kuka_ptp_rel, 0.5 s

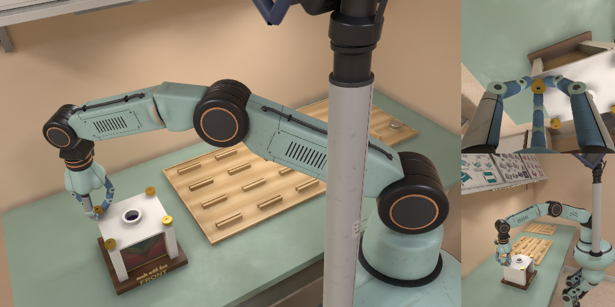R joints -49 58 44 -7 73 -168, 437 517 158, 1 0 -100, -78 -63 -1, 24, tips 0 -20 147, 17 9 147, -17 10 147. Torso joints 273. Base. Camera -342 540 876, 69 -36 -62, -49 -87 -4

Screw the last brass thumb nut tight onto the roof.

PTP_REL {A1 0.06, A2 0.13, A3 -0.40, A4 0.27, A5 0.35, A6 47.46}
GRIP(5.1)
SET_thumb({thumb_x 0.0, thumb_y 7.5, thumb_z -3.7})
SET_index({index_x -10.8, index_y -6.1, index_z -6.3})
SET_middle({middle_x 10.1, middle_y -6.6, middle_z -6.2})
